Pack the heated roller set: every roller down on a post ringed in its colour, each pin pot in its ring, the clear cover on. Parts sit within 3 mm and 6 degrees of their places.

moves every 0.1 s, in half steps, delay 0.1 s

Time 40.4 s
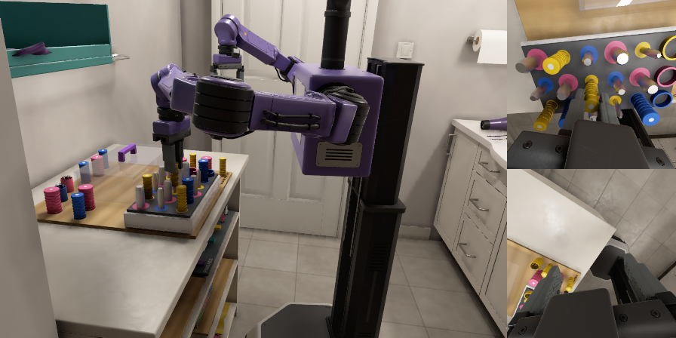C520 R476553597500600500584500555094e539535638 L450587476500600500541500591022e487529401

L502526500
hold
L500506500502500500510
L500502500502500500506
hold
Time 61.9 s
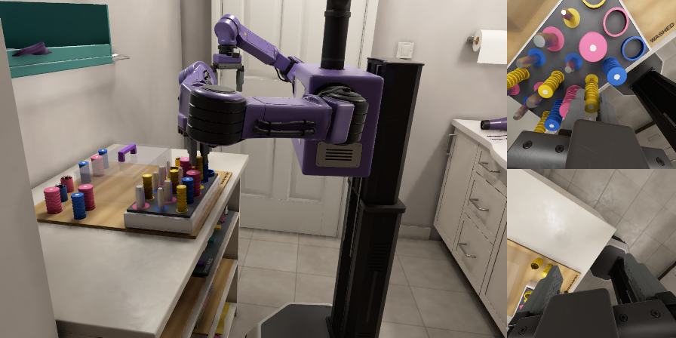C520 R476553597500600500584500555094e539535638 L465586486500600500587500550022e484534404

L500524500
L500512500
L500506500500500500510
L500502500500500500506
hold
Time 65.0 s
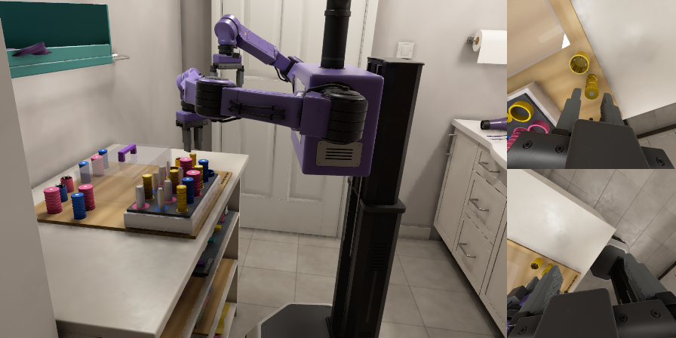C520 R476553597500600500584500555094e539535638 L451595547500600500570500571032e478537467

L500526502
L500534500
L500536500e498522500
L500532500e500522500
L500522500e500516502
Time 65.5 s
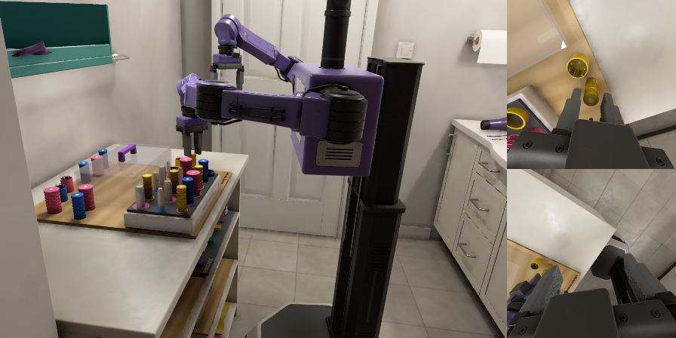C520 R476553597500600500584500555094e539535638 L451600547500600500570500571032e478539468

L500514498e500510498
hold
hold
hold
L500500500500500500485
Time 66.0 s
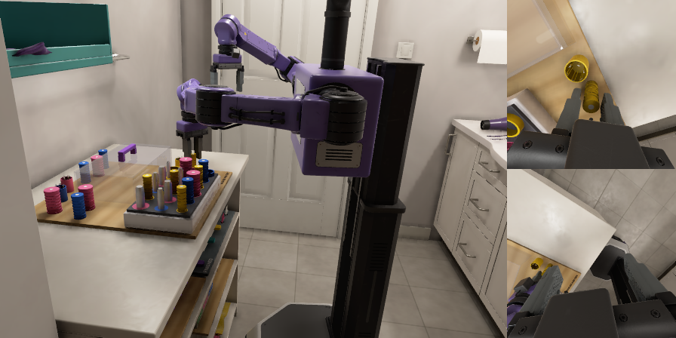C520 R476553597500600500584500555094e539535638 L451603547500600500570500571032e478542468

hold
hold
hold
L500496500
L500480498500502500491
L499458488
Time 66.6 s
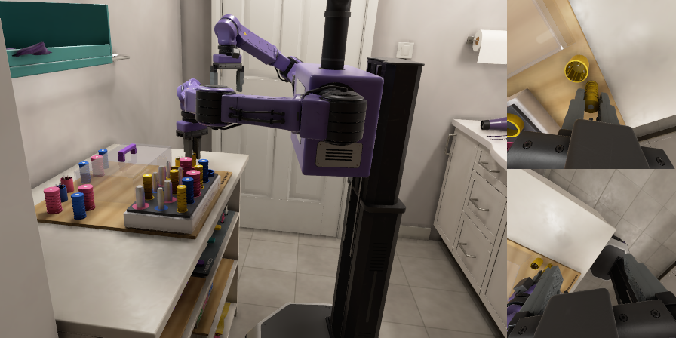C520 R476553597500600500584500555094e539535638 L451603547500600500570500571022e478542468

L492436462500504500500
L485422429500506500500e482460425
L479418401500508500500e479464403
L474422381500510500500e483464385
L472430373500512498500e489470385
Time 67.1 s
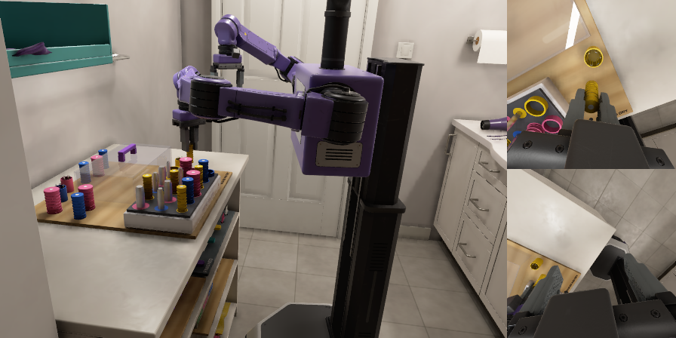C520 R476553597500600500584500555094e539535638 L449591538499600500572500569022e475535458

L470438368498512498500e500472382
L472444369498510498500e505478388
L472452371498510500500e511482394
L477468391498508500500e512492414
L484486417498506500500
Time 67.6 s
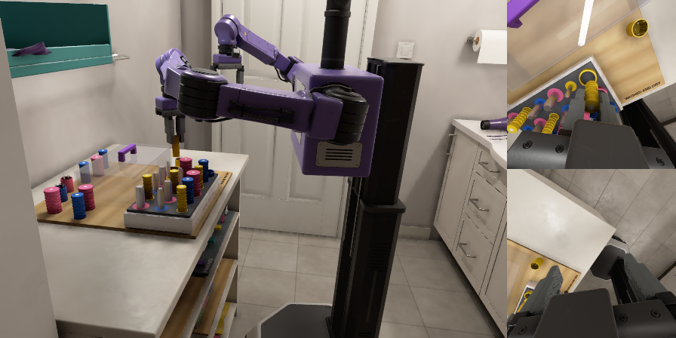C520 R476553597500600500584500555094e539535638 L443578512500600501577500564022e474530434

L490496451
L495500478
hold
hold
hold
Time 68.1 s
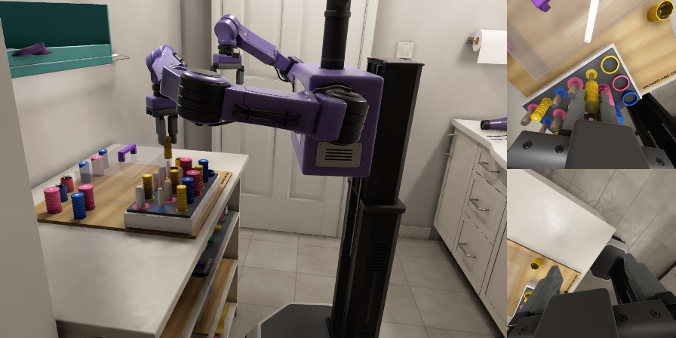C520 R476553597500600500584500555094e539535638 L441576502500600500579500561022e476529426

L500506498
L500512498
L500524498
L500534498
L500546498
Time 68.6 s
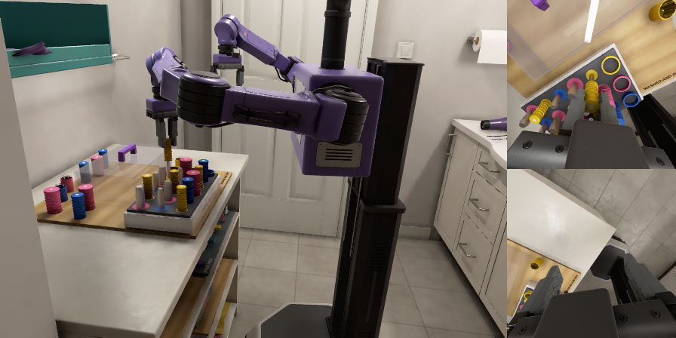C520 R476553597500600500584500555094e539535638 L441578501500600500579500561022e476530426

L500554500e498538494
L500556500e498536496
L500550500e498536498
L500538500e500524496
L500524500e500516498
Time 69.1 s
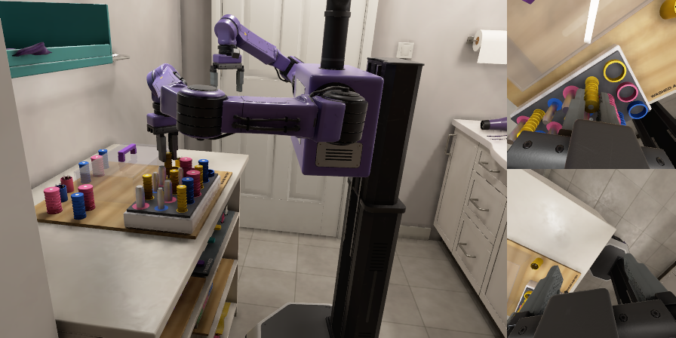C520 R476553597500600500584500555094e539535638 L440589501500600500579500561022e475536425

L502514500e500506500
L502506500500500500510
L500502500500500500506
L500496500500502500500
L500480500500506500500
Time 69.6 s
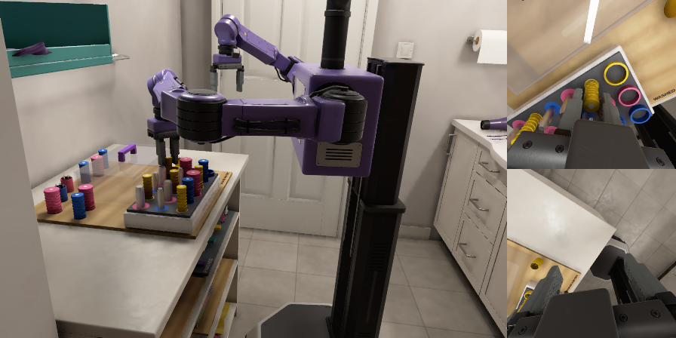C520 R476553597500600500584500555094e539535638 L441591501500600500579500561028e475538425

L502460498500512500500
L509442478
L516438451500502500500e516468455
L518452413500494500500e530480419
L516472381500490498500e543496396
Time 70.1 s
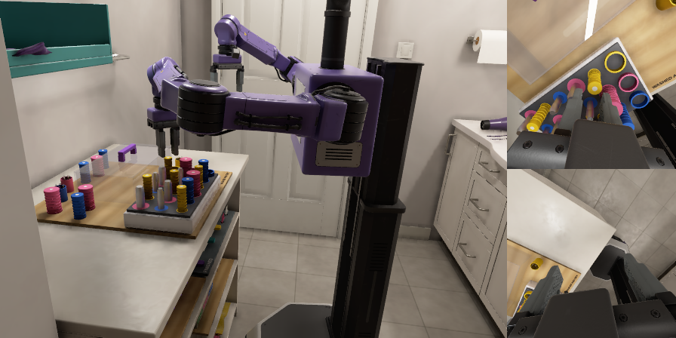C520 R476553597500600500584500555094e539535638 L442584499499600500582501557028e476534422

L513492360e553502388
L513502352e566512383
L517506351e573512389
L521508351e581514396
L523510351e587516404
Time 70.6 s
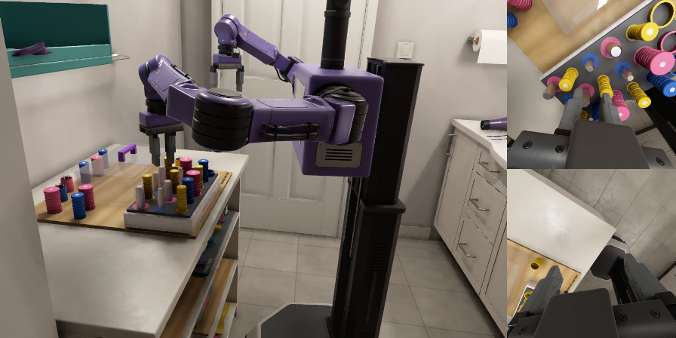C520 R476553597500600500584500555094e539535638 L445580469500600501579500561028e487534400

L521510357e590518412
L518508381
L512506410
L508504448
L503502476
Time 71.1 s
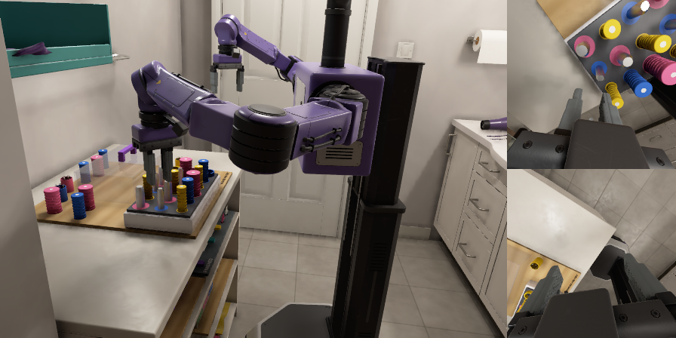C520 R476553597500600500584500555094e539534638 L448582444500600501579500561028e503537383

hold
hold
hold
B500500497
B499500489
B498500477
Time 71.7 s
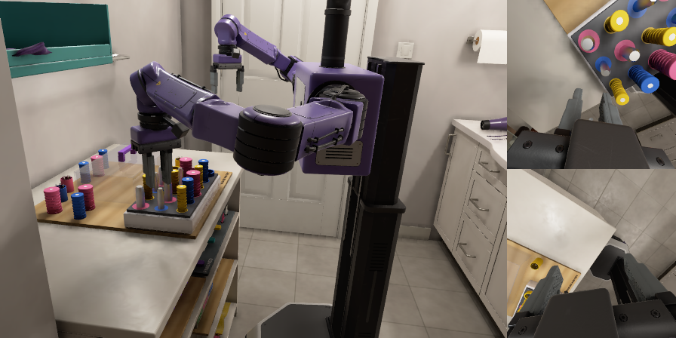C520 R476553597500600500584500555094e540534638 L448582443500600500579500561028e505537382

R502500502 B497500463
B497500451
L500500504 B496500441
R502500502 B495500433
B495500427
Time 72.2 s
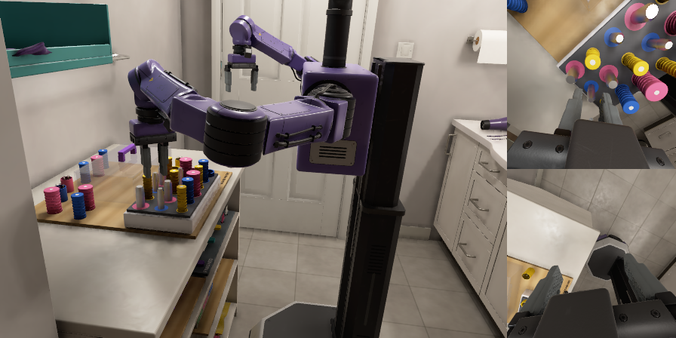C520 R491553608500600500590500543094e559534640 L442582459500600500587500550028e490537391

B495500422
B494500419
R502500500 B494500417
B494500418
B494500422
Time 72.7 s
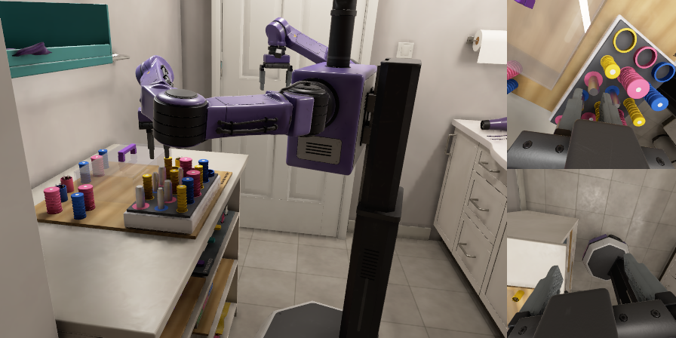C520 R525553624500600500599500517094e600535635 L437582494500600500597500524028e465537415

R500500500500502500500 B494500428
B495500435
B496500444
R498500500 B497500455
B498500467
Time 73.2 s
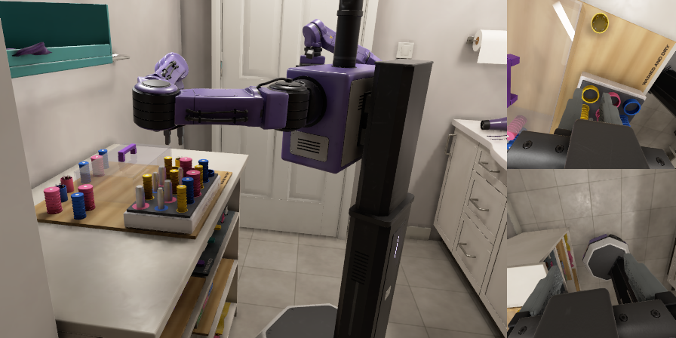C520 R559553629500600500600500491094e634535622 L442582525500600500600500499028e449537442

R496500500500498500500 L498500498 B499500480
B499500492
R496498498 L498500496
hold
hold
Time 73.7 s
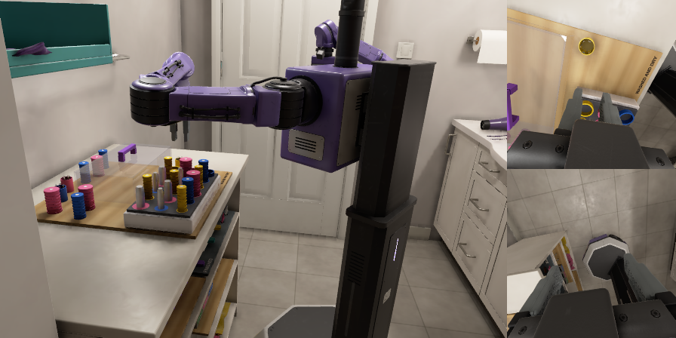C520 R567553629500600500599500485094e642535617 L444582533500600500600500492028e446537450

R500500500
hold
hold
L500502502500504500513
L499512514500530500500
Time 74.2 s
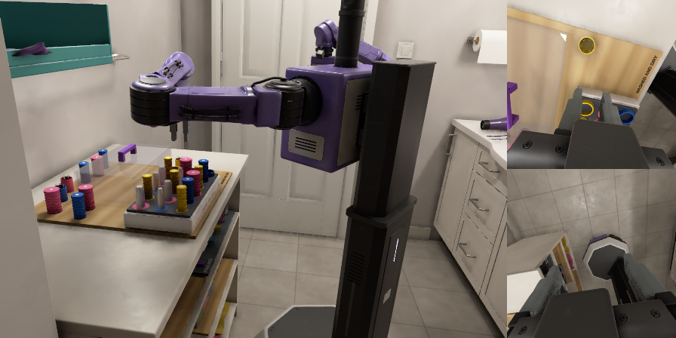C520 R567553629500600500599500485094e642534617 L444582532500600500600500493028e446537449

L497526528500560500500
L496540544500584500500
L493550554500592500500e492542550
L489556558502594500500
L487560557502594500500
